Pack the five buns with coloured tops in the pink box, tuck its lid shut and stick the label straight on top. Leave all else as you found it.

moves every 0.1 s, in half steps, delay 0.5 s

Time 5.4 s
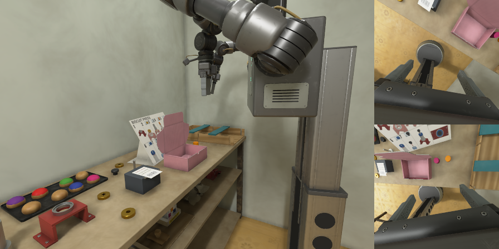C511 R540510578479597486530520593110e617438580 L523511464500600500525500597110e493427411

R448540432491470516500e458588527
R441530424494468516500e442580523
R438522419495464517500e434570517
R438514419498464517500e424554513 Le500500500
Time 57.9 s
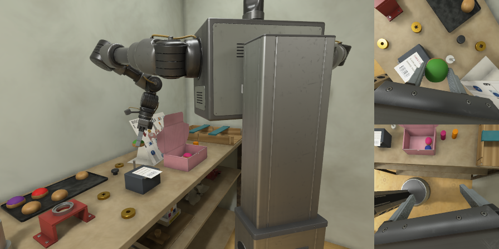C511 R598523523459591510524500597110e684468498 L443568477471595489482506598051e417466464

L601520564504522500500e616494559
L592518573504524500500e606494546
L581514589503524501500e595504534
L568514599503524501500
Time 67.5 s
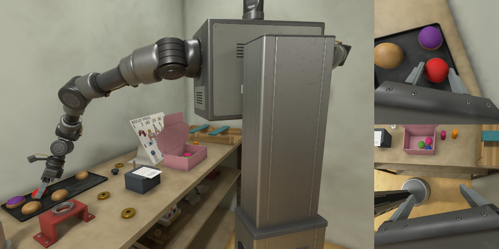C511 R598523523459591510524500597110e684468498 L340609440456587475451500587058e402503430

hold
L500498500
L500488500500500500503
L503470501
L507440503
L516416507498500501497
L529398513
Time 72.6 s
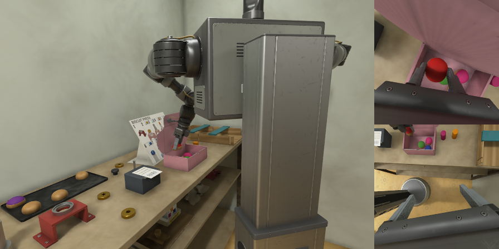C511 R598523523459591510524500597110e684468498 L484587519469595511532500595050e465479497

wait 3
L499510498
L499522498
L497544499e499546498
L498560501e494570494
L497572499e496576493
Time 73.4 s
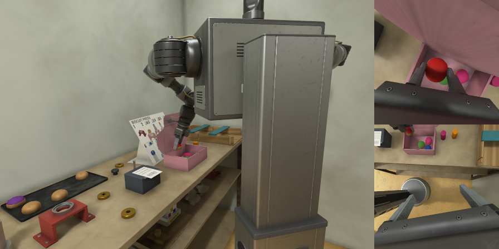C511 R598523523459591510524500597110e684468498 L484587519469595511532500595050e465479497

L496572500e503566493
L497560499e502558492
L500546500e498554489
L500532500
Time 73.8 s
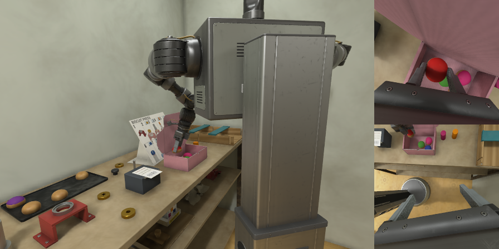C511 R598523523459591510524500597110e684467498 L484592519469595510532500595050e465482497

L500522500500500500512
L498512501
hold
hold
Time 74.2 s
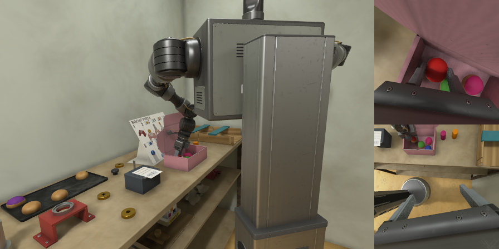C511 R598523523459591510524500597110e684468498 L484605519469595510532500595050e465496495

hold
hold
hold
L500486500
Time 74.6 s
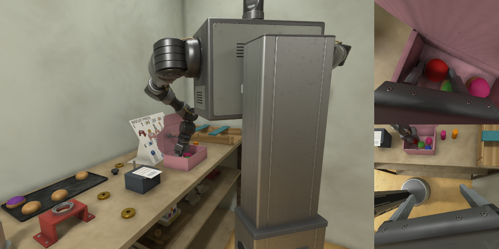C511 R598523523459591510524500597110e684468498 L483609519469595510532500595062e465501494

L502470499
L502444499
L502424496
L504406484501500502500
L506402464500500504500e503416510
L508416435499498510500e527412514
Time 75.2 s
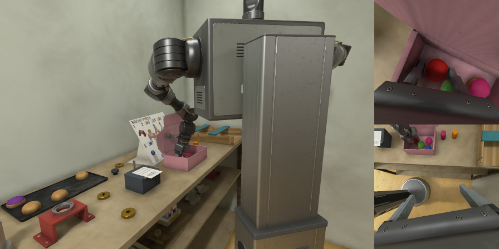C511 R598523523459591510524500597110e684468498 L483608519469594510532500595062e465501494

Re500500500 L506438408499496514500e551422516
L498466387499494517500e568450516
L484484379499490517500e564472513
L454492388498484515500e546482507
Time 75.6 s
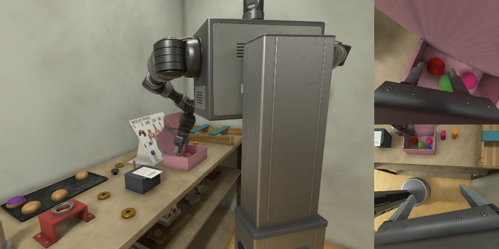C511 R598523523459591510524500597110e684468498 L484595518469594511532500595062e462491495

L426494402498480513503e507488500
L402492421499476510500
L389492435501474506500
L380490448501472506500
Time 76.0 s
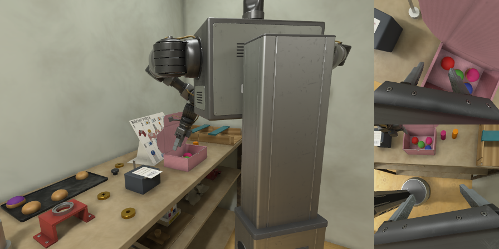C511 R598523523459591510524500597110e684468498 L485582502462592510531502595062e469477498

L381492457500472504500
L381490464499472503500
L379490469501472502500
L379490472501474502500e364488416
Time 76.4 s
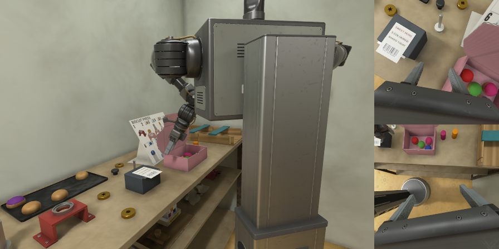C511 R599523523459591510524500597110e684468498 L474581483453588505519505598064e471474498

L377492473501474502500e365494401
L379492472501474502500e377494394
L379492472501476502503e389496387
L381494468501478502500e405502387
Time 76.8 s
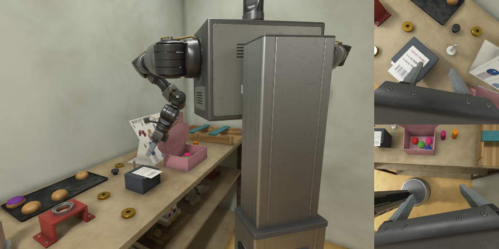C511 R598523523459591510524500597110e684468498 L451579474450587496500504600065e450472491

L383496467501478502500e415504385
L382500463501480502500
L382502463501482502500e440514387
L383504460501484502500e447532387
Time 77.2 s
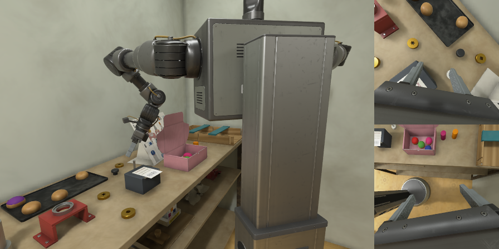C511 R598523523459591510524500597110e684468498 L427577469451586488483504598065e424470473

L384506457501486502500e454538383
L386506454501488502500e465536398
L389514450501490502500e475534408
L390512449501492502500e482530415
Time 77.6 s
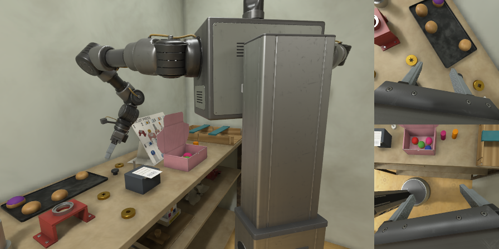C511 R598523523459591510524500597110e684467498 L405576463453586481468503595068e408471451

Re498500501 L392516448503494501503e488526426
L394520447503494501500e494528436
L393522445
L395528444503496501500
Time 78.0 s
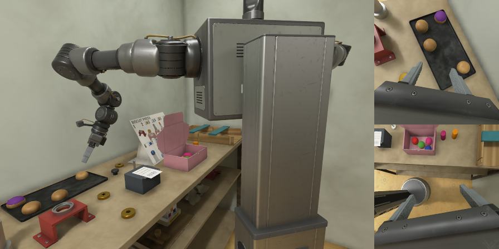C511 R598523523459591510524500597110e684468498 L385577456455586478460502592068e399477429

L397532447
L407542453503498501500
L419548462503498501500
L446546476
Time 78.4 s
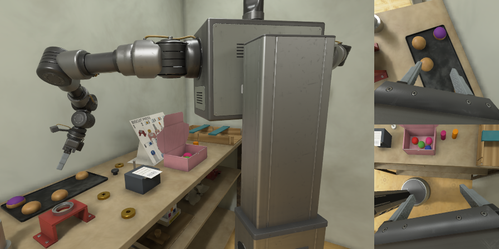C511 R598523523459591510524500597110e684468498 L364580445456586476455502589071e396482414

L472538489
L494524501
hold
hold
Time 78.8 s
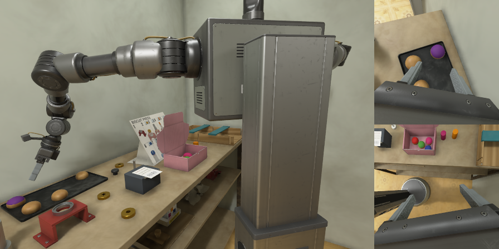C511 R598523523459591510524500597110e684468498 L341587432457587475452501587071e396486411

hold
hold
L497510499
L492522495500500500495
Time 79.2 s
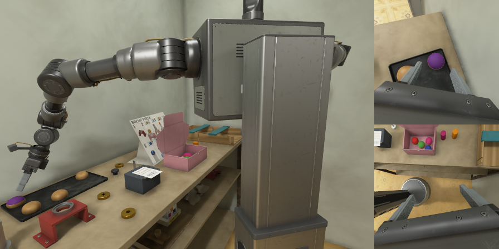C511 R598523523459591510524500597110e684468498 L334594428457587475451500587071e397491415

L483540491
L478554487500500500491
L476558487
L477552488500500500489
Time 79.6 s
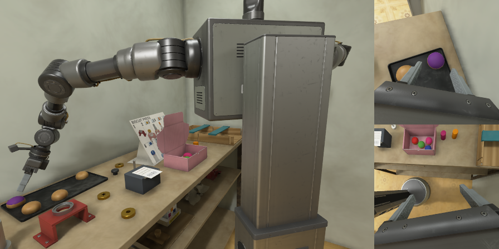C511 R598523523459591510524500597110e684468498 L334594429457587476451500587071e397491416

L480538491
L489524493
L495512496
hold
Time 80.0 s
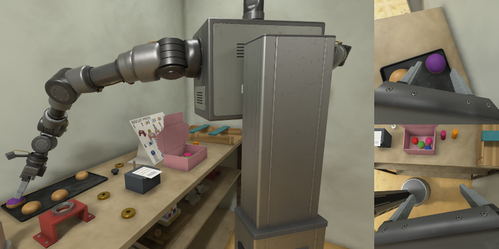C511 R598523523459591510524500597110e684468498 L330602427457587475451500587071e398497420

hold
L497504499500500500490
hold
hold
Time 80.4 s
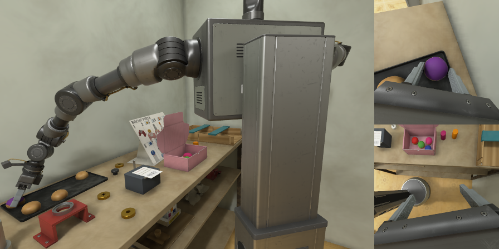C511 R598523523459591510524500597110e684468498 L327609425457587475451500587060e402508425

hold
hold
hold
hold
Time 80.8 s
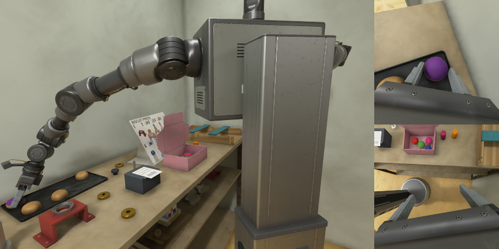C511 R598523523459591510524500597110e684468498 L327609425456587476451500587059e402508425

hold
L500488500
L503470501
L509440504498500501500
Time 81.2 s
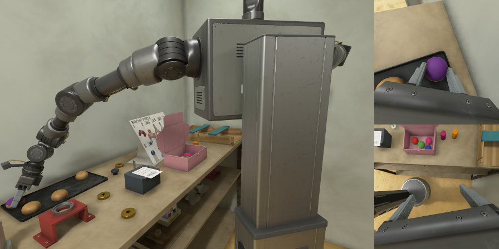C511 R598523523459591510524500597110e684468498 L327610425456587476451500587050e402509425

L520416509
L536398518497500499500
L552396525496500500500
L566400533495498499500
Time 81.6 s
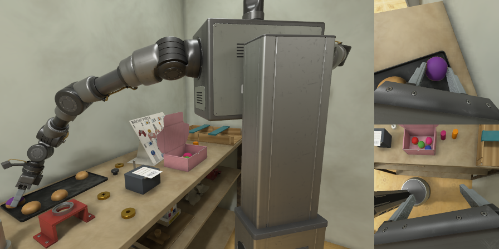C511 R598523523459591510524500597110e684468498 L327608425456587475451500587050e402508425

L572410539493498500500
L579420544493500500500
L589428547493502500500
L598440547495504499500
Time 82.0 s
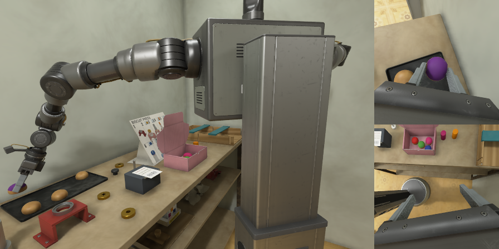C511 R598523523459591510524500597110e684468498 L330595427456586475451501587050e397493417

Re500500500 L602454551495508496500e502474527
Re500502500 L608470552497512495500e502462543
L612480555499516494500e507454554
L612492552499518494500e509460558
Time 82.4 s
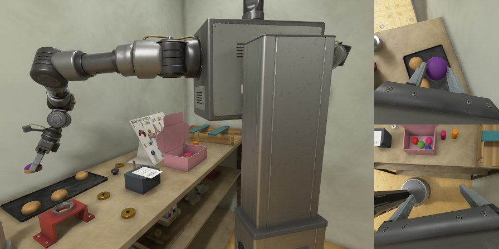C511 R598523523459591510524500597110e684468498 L346576435456585472451504587050e396483409

L612502552500520493500
L614514551502522492500
L617520552502524492500
L617522552504524491500
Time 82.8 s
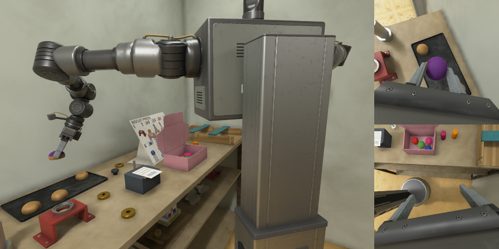C511 R598523523459591510524500597110e684468498 L366567445456586473457506590050e396478412

L618520551504524491500e526492587
L617518549501522490500
L621516547501522490500
L620516545501522490500
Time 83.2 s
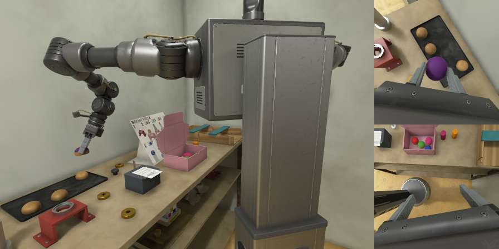C511 R598523523459591510524500597110e684468498 L387568455456588480471507595050e398473423

L618512542502522492500e558502601
L620508541502522492500e571494607
L620504538500520493500e576492604
L623500539499518491500e589484603
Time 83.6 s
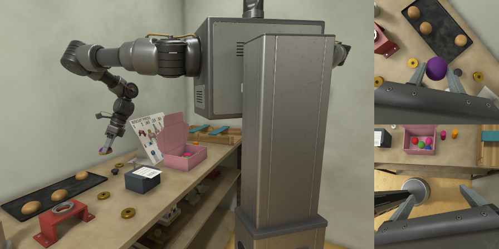C511 R598523523459591510524500597110e684468498 L409571465458590489487506599050e402472439

L620502538499518491500e600482598
L617502540499520494500
L617502544500522493500
L616504550501522495500
